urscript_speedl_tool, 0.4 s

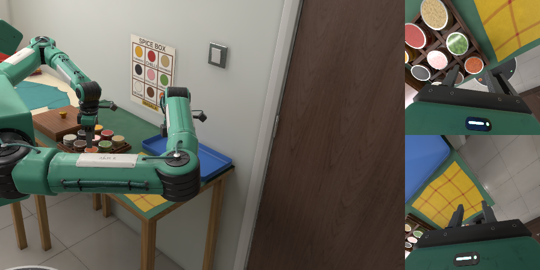R -41 637 1061, 0 100 -1, 35 0 -94, 44. L -378 722 1259, 0 100 -1, 13 -1 -99, 64. Camera 814, 4 46 89, 100 -10 0

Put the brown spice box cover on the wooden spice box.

speedl(in_tool([0.000, 0.000, 0.000, 0.00, 0.00, 0.00]), a=5) # right
rq_move(154) # right
speedl(in_tool([-0.083, -0.149, -0.039, 0.00, 0.00, 0.02]), a=5) # left
rq_move(122) # left
